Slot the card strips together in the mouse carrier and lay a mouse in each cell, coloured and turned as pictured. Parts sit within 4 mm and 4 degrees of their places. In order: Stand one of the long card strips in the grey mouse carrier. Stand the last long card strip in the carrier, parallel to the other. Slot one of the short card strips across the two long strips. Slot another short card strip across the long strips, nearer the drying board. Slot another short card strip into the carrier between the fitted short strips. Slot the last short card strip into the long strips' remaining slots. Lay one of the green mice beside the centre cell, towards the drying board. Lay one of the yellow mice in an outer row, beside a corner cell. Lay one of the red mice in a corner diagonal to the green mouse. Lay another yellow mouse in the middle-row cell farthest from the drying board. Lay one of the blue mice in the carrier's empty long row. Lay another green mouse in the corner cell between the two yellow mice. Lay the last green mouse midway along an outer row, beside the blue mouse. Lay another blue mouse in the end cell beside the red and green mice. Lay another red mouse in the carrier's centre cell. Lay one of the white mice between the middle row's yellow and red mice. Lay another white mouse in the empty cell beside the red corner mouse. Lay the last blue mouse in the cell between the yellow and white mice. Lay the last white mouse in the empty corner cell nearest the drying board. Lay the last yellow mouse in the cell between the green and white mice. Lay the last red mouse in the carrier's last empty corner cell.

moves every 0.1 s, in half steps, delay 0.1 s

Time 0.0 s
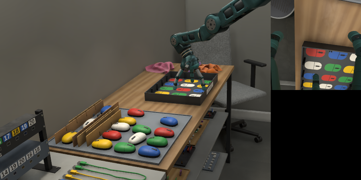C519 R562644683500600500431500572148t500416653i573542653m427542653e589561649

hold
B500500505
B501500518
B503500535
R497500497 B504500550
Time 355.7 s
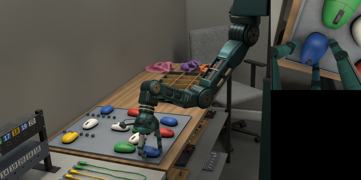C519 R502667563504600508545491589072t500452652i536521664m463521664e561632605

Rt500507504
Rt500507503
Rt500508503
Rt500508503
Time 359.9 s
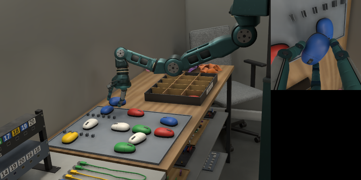C519 R466654681467588534460454579067t500465660i538522664m461522664e540609659

R505496601537426492500
R516492594536424486500
R526490586532424481500
R537486583528426476500
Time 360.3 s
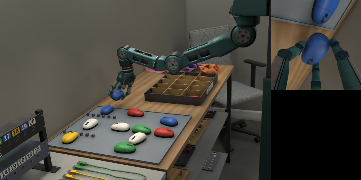C519 R467653701454582535427443538067t500465660i538522664m461522664e542607665

R549484581526426471500
R565486578522428464500
R575488577517432457500
R587490579511434450500
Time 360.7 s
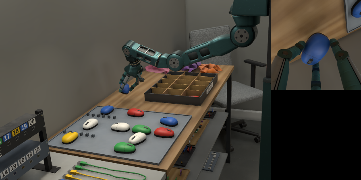C519 R478650719455586524411459482067t500465660i538522664m461522664e545608673

R596492582508436447500
R604494588504440448500
R610498593500444449500
R612502598497450457500
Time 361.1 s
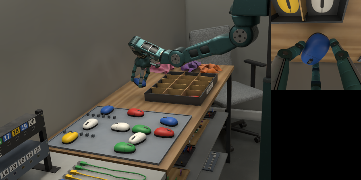C519 R499649737482597514421494438067t500465660i538522664m461522664e549605682

R612506600496458468500
R613508602497464478500
R608510602497470484500
R595508591498478492500
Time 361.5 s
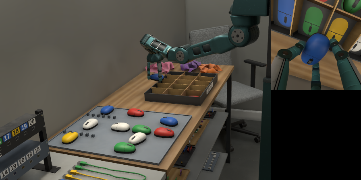C519 R528650762505600508449509415067t500465660i538522664m461522664e562605696

R577506576499484498500
R558506555500490500500
R540502538501496502500
R521500519501498502500
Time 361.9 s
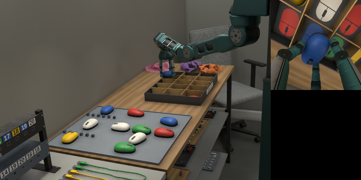C519 R543652776506600507458509410067t500465660i538522664m461522664e569604702

R506500506
hold
hold
R497506497
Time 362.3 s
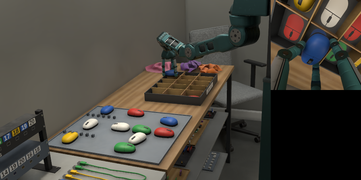C519 R545652779505600507459509409067t500465660i538522664m461522664e571604704

R497514497t500507499m504498500
R497528497
R499538498501500502500
R500542500
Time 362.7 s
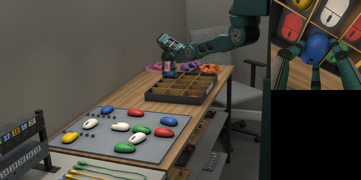C519 R545655778505600507459509409067t500464660i538522664m461522664e571605703

R501540502
R500532500
R500524500
R500518500
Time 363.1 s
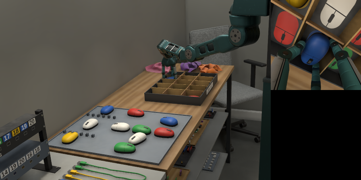C519 R545664778504600508459509409067t500464660i538522664m461522664e571606703

R499510498m502499500
R499504498
Rt500505499
hold
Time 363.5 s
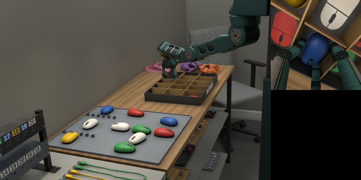C519 R545666778504600508459509409067t500464660i538522664m461522664e572607703

hold
Rt500499500m501499500
hold
Rt500499500
R498502501t500499500i496498500
hold
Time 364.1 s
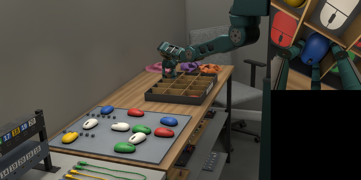C519 R545666778504600508458509410067t500463660i538522664m462522664e571606703

Rt500499500
Rm499499500
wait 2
Ri498499500
R498500501
R498498501
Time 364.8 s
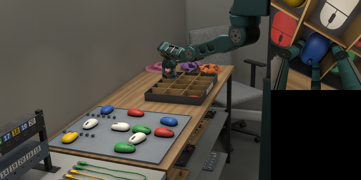C519 R545666778504600508458509410067t500462660i538522664m462522664e571606703

R498496501
R500492500
R500488500
R498490501500500500500
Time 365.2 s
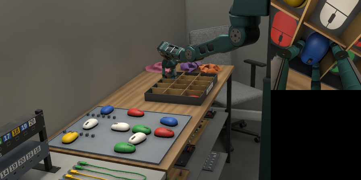C519 R545665778504600508459509409067t500462661i538522664m462522664e571607703

Rt500499500
hold
hold
R499490498t500499500
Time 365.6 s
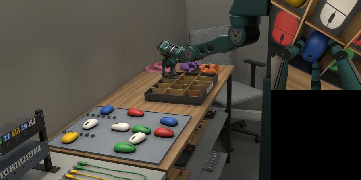C519 R545664778504600508458509409066t500461661i536521664m463522664e571606703

R501480497
R500470500
R500464500t500499500
R500462500
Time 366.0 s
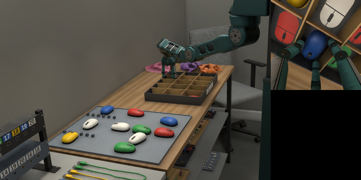C519 R545661778504600508458509409067t500460661i536521664m462522664e571606703

R502468499
R500480500
Rt500499500
R500500500
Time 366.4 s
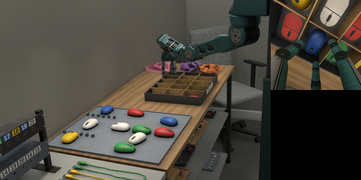C519 R545654778504600508458509409068t500460661i536521664m462522664e571606703

hold
hold
hold
R485490486498504501500t500493497
R467482471498508501500
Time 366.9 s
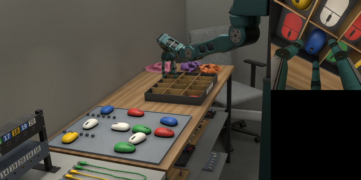C519 R545654778504600507458508410068t500459660i536521664m462522664e571605703

R448482450499510498500t500493497
R431486430499514498500t500493496
R410490409501520502500t500497496
R397494395504526505500t500501497
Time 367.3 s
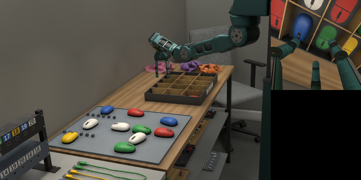C519 R529650762505600507448508415075t500449655i536521664m462522664e561604696

R392498388505530509500t500505497
R392500388505534515500
R392504388504538524500t500502499
R391506390504542530500
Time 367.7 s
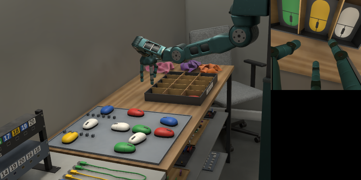C519 R507650741498599510430506429072t500454652i536521664m462522664e551602686

R392506392502548537500
R392506392500554546500
R397508395495562550500
R406508398491568549500
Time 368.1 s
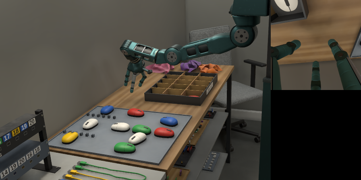C519 R483651717473595517410482460072t500453652i536521664m462522664e542600673

R420506402485570545500
R433506404479572540500
R450502403474576531500
R464500400469578522500
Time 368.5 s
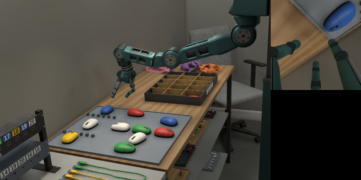C519 R466653696456586527413452513072t500453652i536521664m462522664e539601663

R478498394466576511500
R491498387463576502500
R504496377462576493500
R514494367462574487500
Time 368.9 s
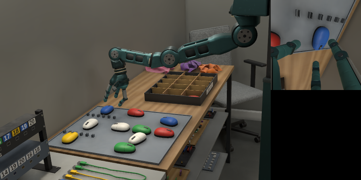C519 R463653671468591527440458568072t500453652i536521664m462522664e535598655

R517492358465570484500
R522492352469566483500
R525492349477560482500
R524492347484554484500
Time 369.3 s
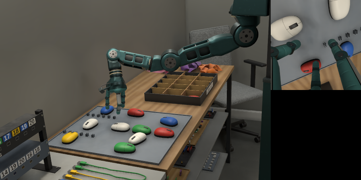C519 R468651635494599514485485598072t500453652i536521664m462522664e534601641

R522492346487548487500
R524496347493544492500
R524498347497540497500
R523504350500534500500
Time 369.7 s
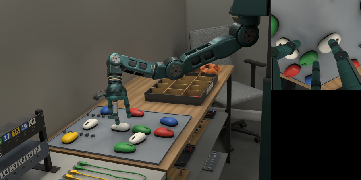C519 R473650605504599509514490599072t500453652i536521664m462522664e536605628

R521510369501528502500
R518516393499520504500
R513522424499514504500
R510528453501508502500
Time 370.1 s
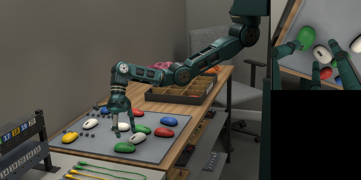C519 R477652578504600509532490594072t500453652i536521664m462522664e540607612

R503532478
R500530494
R500518500
R501506502499500503500
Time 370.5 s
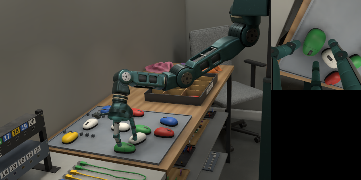C519 R478659574504599509535490593072t500453652i536521664m462522664e542608608

hold
R501500502500500500500
hold
hold
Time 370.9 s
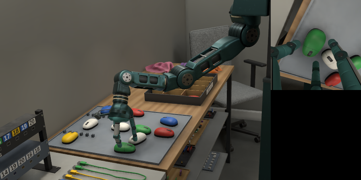C519 R478659574503600509535490593072t500453652i536521664m462522664e543609609

R498508501
R498518501
R498526501
R500530500
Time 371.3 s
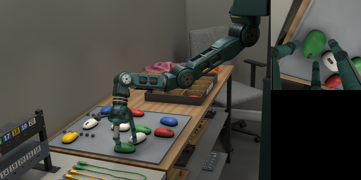C519 R477662574503600509535490593072t500453652i536521664m462522664e543609609

R500528500
R501520502
R500510500
hold
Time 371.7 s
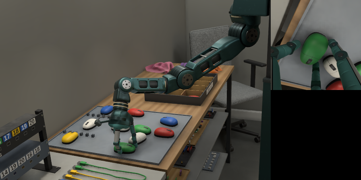C519 R477667574503600509535490593072t500453652i536521664m462522664e543610609

hold
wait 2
Rt500511500
Rt500507504
Rt500507504
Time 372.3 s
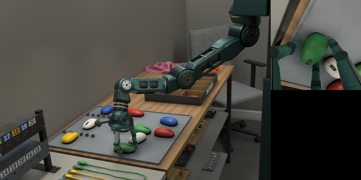C519 R477667574503600509535490593070t500455653i536521664m462522664e543610609

Rt500508503
Rt500508503
Rt500508502
Rt500510502
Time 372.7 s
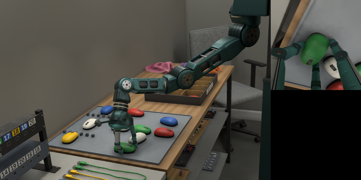C519 R477667574503600509535491593067t500462657i537521664m461522664e543610609

Rt500514499i498499500m502499500
R501504504i497499500m503499500
Ri495498500m505498500
Rt500511498i494498500m506497500
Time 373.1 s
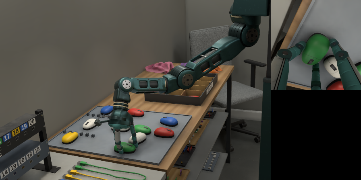C519 R477666573503600508535491593067t500466660i538522664m460523664e543610609

hold
R501504504
R501498504
R501488504
R501474502
R500460500
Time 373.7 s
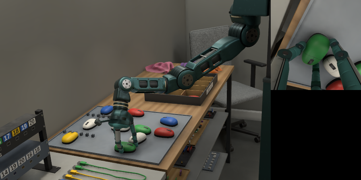C519 R477665574503600509535490593067t500467660i538522664m459524664e543610609

R502456499t500509498m507496500
R502462499
R500478500
hold
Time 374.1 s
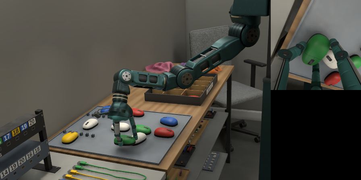C519 R477657574503600509535490593067t500467660i538522664m459524664e542609609

R500498500
hold
hold
hold
R500488500
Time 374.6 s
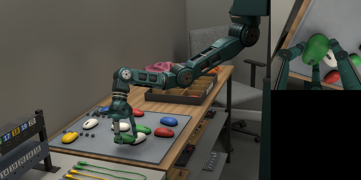C519 R477656574503600509535490593067t500467660i538522664m459524664e542608609

R499478503
R498474520499498498500
R496480541
R491486570499494496500
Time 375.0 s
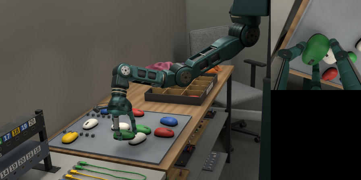C519 R477652577504600509534490594067t500467660i538522664m459524664e541607609

R490492598499490496500
R486496624497488497500
R485504643497484497500
R488508653499480496500
